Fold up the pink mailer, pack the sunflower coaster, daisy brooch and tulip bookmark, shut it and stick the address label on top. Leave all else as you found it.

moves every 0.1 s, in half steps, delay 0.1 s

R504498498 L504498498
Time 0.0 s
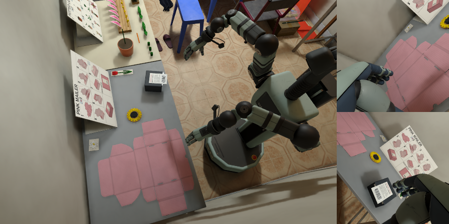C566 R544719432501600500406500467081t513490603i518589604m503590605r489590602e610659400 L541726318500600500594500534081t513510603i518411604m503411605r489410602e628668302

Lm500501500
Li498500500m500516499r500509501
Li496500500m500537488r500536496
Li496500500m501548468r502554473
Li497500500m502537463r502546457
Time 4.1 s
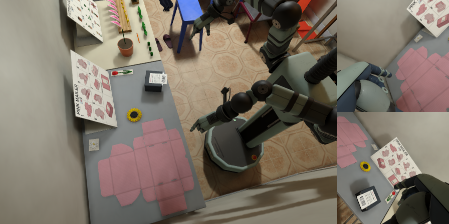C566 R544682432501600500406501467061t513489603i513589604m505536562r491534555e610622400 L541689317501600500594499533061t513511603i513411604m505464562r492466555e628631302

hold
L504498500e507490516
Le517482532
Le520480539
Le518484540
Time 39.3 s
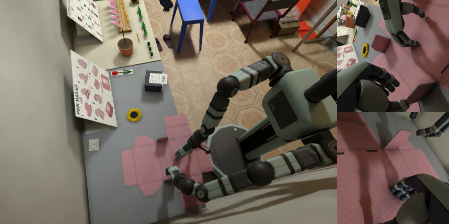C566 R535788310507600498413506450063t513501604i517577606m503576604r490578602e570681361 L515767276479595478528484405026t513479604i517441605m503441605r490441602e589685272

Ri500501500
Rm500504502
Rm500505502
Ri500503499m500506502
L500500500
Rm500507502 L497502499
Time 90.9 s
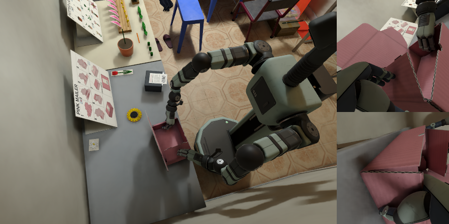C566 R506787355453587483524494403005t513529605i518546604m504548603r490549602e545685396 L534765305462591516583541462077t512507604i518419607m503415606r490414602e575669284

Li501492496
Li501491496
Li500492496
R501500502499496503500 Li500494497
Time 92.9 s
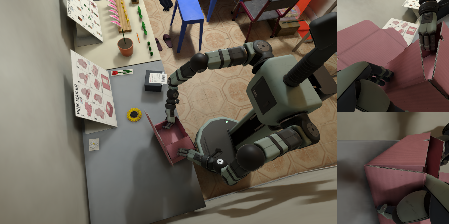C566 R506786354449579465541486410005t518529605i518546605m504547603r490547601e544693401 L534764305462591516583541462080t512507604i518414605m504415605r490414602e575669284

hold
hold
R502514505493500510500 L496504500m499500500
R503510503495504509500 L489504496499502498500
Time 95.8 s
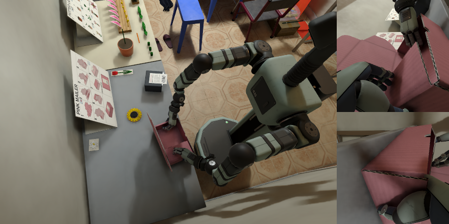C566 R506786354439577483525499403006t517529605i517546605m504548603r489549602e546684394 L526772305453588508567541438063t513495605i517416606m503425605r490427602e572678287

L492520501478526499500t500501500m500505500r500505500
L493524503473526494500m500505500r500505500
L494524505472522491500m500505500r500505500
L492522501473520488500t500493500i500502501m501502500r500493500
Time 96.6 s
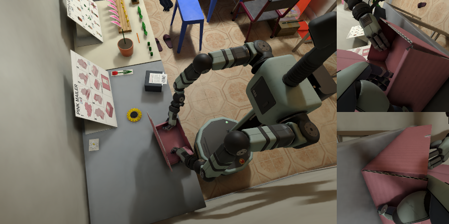C566 R506786354439578483525499403006t517529605i517546605m504548603r489549602e546684394 L523781305466594492543508410054t512490605i517417606m504431605r490427602e569678299

L501518497497500479500
L503514497501498482500r500502500
L504512494504498485500t500495500i500502500m500504500r500502500
L506510493t500495499
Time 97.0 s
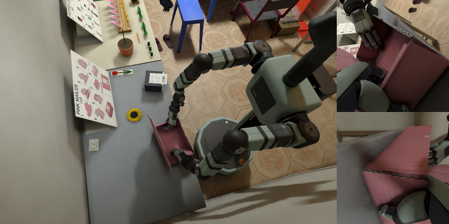C566 R506786354439578483525499403006t517529605i517546605m504548603r489549602e546684394 L524784304479597491543501410049t513487605i517421607m503432605r490428602e569680300

L505508491501500497500t500497499i500500499m500504499r500502500
L505506491t500498499i500499498m500504499r499503500
L505504491t500498500m500503500
L503500492
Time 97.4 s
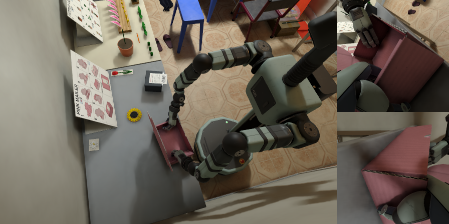C566 R506786354439578483525499403006t517529605i517546605m504548603r489549602e546684394 L524786303481598492543501410042t513483604i517424607m503434605r490431602e569681298

L503498492t500497500i500500499m501504500r500502500
L503498492t500497500i500502500m501506500r500503500
L502498495t500496499i500504500m500507499
Lt501495499i500504500m500507499r500503500
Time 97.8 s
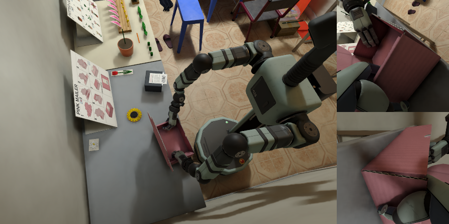C566 R506786354439577483525499403006t516529605i517546605m504548603r489550602e546684394 L525786301481598492543501410039t513480604i517424606m504435606r489433602e569682297

Lt501494499i500505500m500507499r500503500
R500500500500500500500 L500500500t501493499i500504500m500508498
Lt500493499i500505500m500509498r500502500
Lt500492498i500505500m500510498r500503500
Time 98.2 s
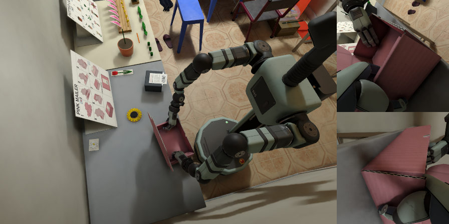C566 R506786354441579483526499403006t516530605i517546605m504549604r489550602e546683394 L525786301481598492543501410030t513476603i517429606m503437606r489436602e569681297

Lt501490497i500505499m500510498r500503500
Lt501489497i500505499m500511498r500503500
Lt501487496i500505499m500512497r500503500
L502498499t501486496i500504500
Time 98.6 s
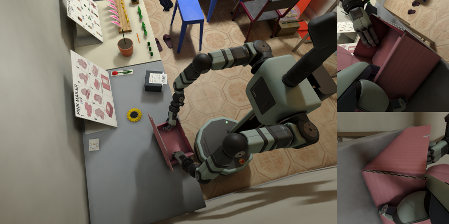C566 R506786353440578483526499403006t516530605i517546605m504549604r489550602e546684394 L525786301481598492543501410025t513475603i517436605m503439606r489439602e569681297

L501498497t502484495i500504500m501513497r501503499
L501498497t502482494i500504499r501504499
L502498499t502481494i500505499m501515496
Lt502480493i500506499
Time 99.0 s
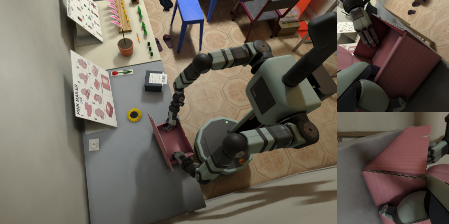C566 R506786353440578483526499403006t516530605i517546605m504549604r489550602e546684394 L525785301481598492543501410023t513474603i517438605m503439607r490439602e569681297

L502498499t502479492i500506499m500516495
Lt502478491i500507499m500517495
Lt502477491i500507499r500504499
Lt503476490i500507499m501516495
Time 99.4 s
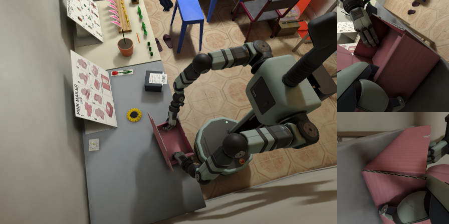C566 R506786354440578483526499403006t516530605i517546605m504549604r489550602e546684394 L525785301481598492543501410019t513472603i517441604m503441606r490441602e569681297

Lt503475489i500507498m501516495r500503499
Lt503474488i500507498m501516495r500503500
Lt503474487i500507498m501516494
Lt504473486i500506498m501516494r500503500
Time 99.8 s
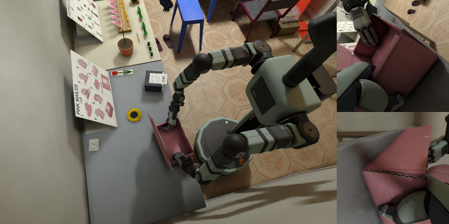C566 R506786354440578483526499403006t516530605i517546605m504549604r489550602e546684394 L525785300481598491543500410011t513469603i517445604m503445606r490444601e569681297

Lt504473486i500506498m501515494r500503499
Lt504474486i500505499m501514494r500503499
Lt505473485m501515494r500503499
R503500497496500502500t500522491i499490495 L500498509500502504500i500506498m500515493
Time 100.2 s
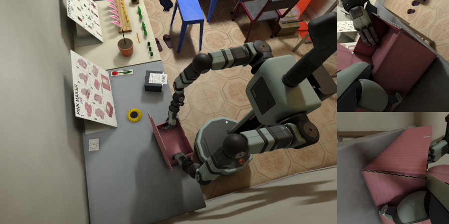C566 R506786354440578483526499403006t516529605i517546605m504548603r489549602e546683394 L525785300481598491544500410004t513465602i518448603m504449606r490447601e569681297

R503502501487496499500t500523490 L497500508496504515500t505472484
R500502504479492496500 L494502507493506523500t504475486i499504498m499514493r500502500
R501502506 L493502508493508523500t504477488i499502500m501514494
R502504505494498501500t501526489i501493497 L491502504494508520500t503480490i500501500m501514494
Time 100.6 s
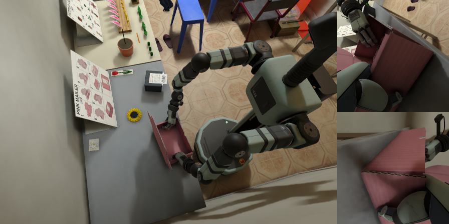C566 R506785354442578476528491404006t516527605i516544603m504547603r489548602e545687397 L524785300470595488540501408004t513465602i517448603m502449606r490447601e569681298

R503504503497500503500i501494498r500499500 L490504502494506520500t503481491
R505504502497498503500m499500500 L490504502495506522500t503482492m501514494
R505506502497498503500 L487504501495510528500t503483492i500501500
R505508502499498503500r500498499 L485506500496512535500t501483492m502512494
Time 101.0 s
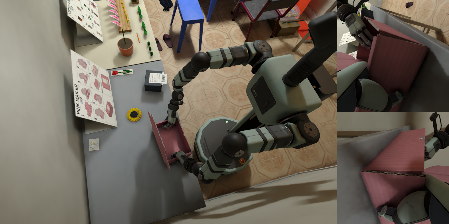C566 R506785355440577478526493404006t515527605i518544604m504547603r489548602e545686397 L522785300456589487535503406005t515466603i518448603m503449607r490448602e569683298

R505510502498494501500 L488512499496512535500i500499500
R503514503496488502500t501527489 L492518497499512531500t495482492i500501499m500510495r500501500
R503516503492486501500t501526489m501498500 L494524496504512524500t495481491m499508496
R502520504487486499500r501499500 L498528495507512516500
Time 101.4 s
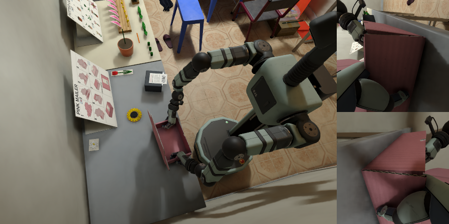C566 R506785355441578478528494404006t516527605i518543604m503547603r489547602e545686397 L519784300441580489528507404007t521470604i517448603m504453605r490449601e569687296

R502522505485486500500t499527489i499493497r501498500 L499530492509514516500r500501500
R503522507483486501500 L500530491509514516500t494477491
R503524507486486502500t499528489i499494497 L504528489507514515500
Rr500498499 L504528489505512515500r500501500
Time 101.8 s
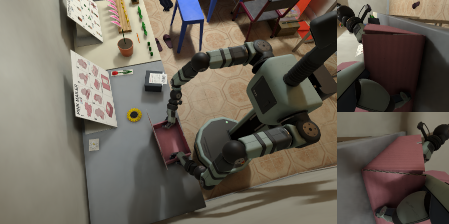C566 R506785355445578471531487406007t516524606i517541603m504545603r490545602e544690400 L519785301439579495525513404009t522473604i517449602m503456604r490450601e570691292

hold
L503526488
R501522508r500499500 Lr500501500
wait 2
R501520508495488509500t500533485i500492496m500499499r500498499 L502520495499498512500t494471487i500502499m501505497r500502500
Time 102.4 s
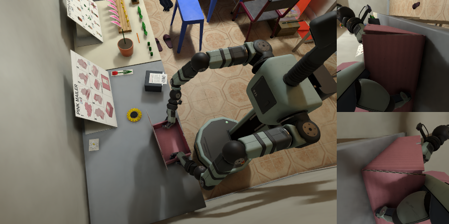C566 R506786355446579471532487406007t516524606i517541603m504545603r490545602e544690400 L519785301439579495525513404009t522473605i517449602m503456604r490451601e570691292

R500516509503486512500t503545474i499485491m500495497r500496498 L502514499492486506500t497460476i500510496m501509495r500504499
R500514509505492511500t503546471i499484490m500494497 L500508504492488501500t498459474i499511496m501511494
R501512508503498512500t503547470i498482489m500494497 L499504507495492498500i499510496m501516492r501506498
R502510505499500512500i498481489m500494497r501496499 L497504508496494495500r501507497
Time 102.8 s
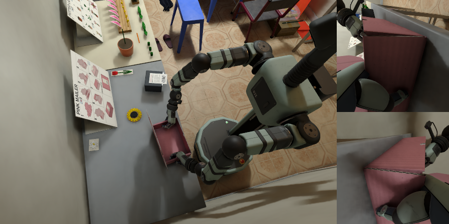C566 R506786355444579476533495406004t517527605i517543603m504544602r489544601e545687397 L519785300444582484535505406004t521468603i517451602m504452605r489450602e569685297

R502510505497498508500t503545471i499480488r501495498 L496504506497496493500i500510496m501517491
Rm500493496 L498504505499498494500
Ri498479487 L498504505502498495500m503517492r501506498
hold
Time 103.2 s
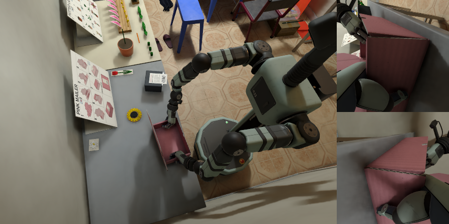C566 R506786355443579478533497405004t517528605i517543604m504544602r490544601e545686396 L519785300449584481537501407004t519468604i516452601m502452605r489451601e568683299

L500504504
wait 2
R502506505t500526490i499489495m500496499r500497499 L500502504t500478490i500504498m501509496r500503499
R502502505t499500500i500499500m500499500r500499500 L500500504t500501500i500501500m500501500r500501500
Rt500499500i500501500m500501500r500501500 L500500504i500499500m500499500r500499500
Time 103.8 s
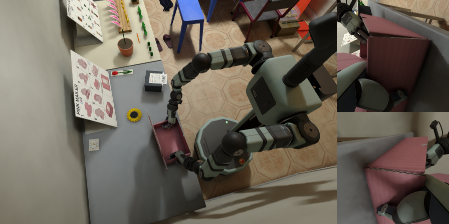C566 R506786355443579478533497406004t517527605i518543604m504544603r489544601e545686396 L519785300450584482537502407004t520469604i516452602m503452605r490451601e568683299

R502500505 L502498504
R502496505t500501499i499501499m500502499r500502500 L503494501t499499499i500498500r500498500
R502490505497500503500t500501499i500501500m500502500r500502500 L505486502t499500499m500499499r500498500
R511464510503506497500t499497499i500505500m500505500r500506500 L526462508500496500500t499504500i500494501m500495500r500494500
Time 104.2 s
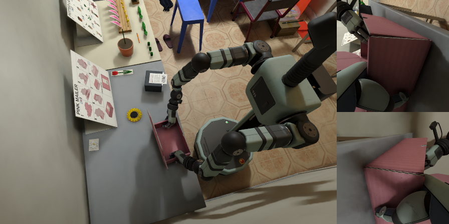C566 R506785356442578477533497406008t517524606i518545604m503545603r489545602e545685396 L518785301450585482537502407008t520472604i516451602m503451606r490450602e568682300

R523436516507512486500t497493499i500511501m500510502r500509500 L548436514501492502500t496511500i500488502m500488499r500491500
R528430518502514479500t496492499i499516500m500514502r500510500 L558426511508486499500t495512501i501484503m500485499r500490500
R525440517495514478500t497494500i499512501m500512502r500511501 L556432508519482494500t495508501m500491500
R518452516492516477500t498497500 L547446501524480489500m500497500
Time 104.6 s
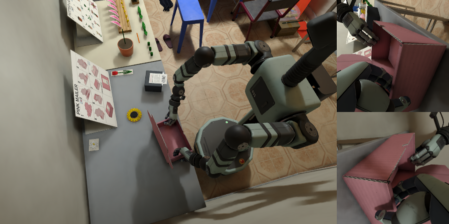C566 R509775359447583483526496404023t515520604i518555605m503555604r489554602e547672396 L526773303452585481543504410027t517480604i516440604m503440605r490441602e570670303

R512460517492518477500m500502501r500505500 L540458495523478488500t498501500m500502501
R508468518495518478500t499500500 L539470489522476486500i500500501
R505474520497520479500r500501500 L538478483519476485500i500501500
R501480522499522478500 L539484480518476486500t499500500i500502500
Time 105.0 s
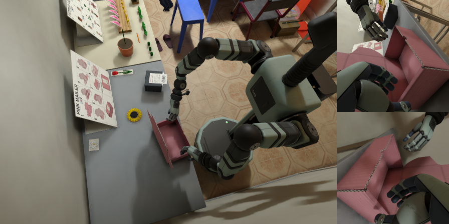C566 R512766363459590484512488401033t513517604i517562605m503562605r489561602e549663399 L536764303462592488558514420035t513483605i517433605m503438605r490438602e574661299

R499486522500522480500 L539486478516474486500i500503500
R498490525503522481500 L538488477515474485500i500503500
R495490524503522481500 L536488477515474485500i500503500
R494492525503522481500 L538490477516474486500
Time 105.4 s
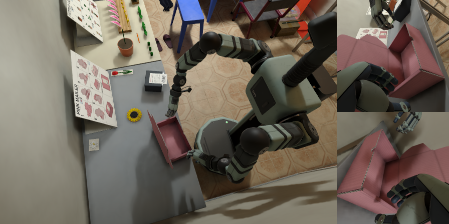C566 R512763367471595490494488401032t513517604i517562605m503561605r489562602e550659402 L544761299473596494574516434033t513483605i517436605m503439606r490438602e577656294

R494492525503522481500 L538488477516474486500
R494492525503522481500 L539488478517474484500
R494492525503522481500 L537488479515474485500
R494492525503524481500 L536490477515474485500e510490489
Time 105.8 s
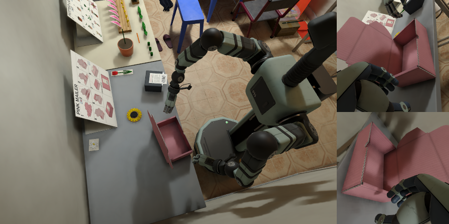C566 R511762373484599496477492403032t513517604i517562605m503561605r489562602e551656404 L552759294484599502587515452033t513483605i517438605m503439606r490438602e581652290

R495494524503522481500 L536490477516474486500e510490489
R496494521502518484500 L533490481512478488500
R497494517501514488500 L527492486511484491500
R498496510502508495500 L515496493506490495500
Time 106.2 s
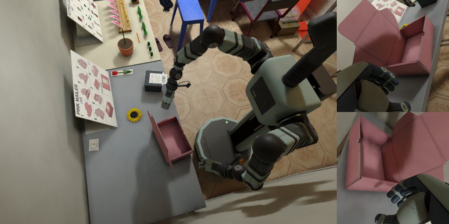C566 R510761377496600499463498407032t513517604i517562605m503561605r489562602e552654406 L559757290492599510594510469033t513483605i517438605m503439606r490438602e583650287

L505498498
R503500501500500500500
hold
hold
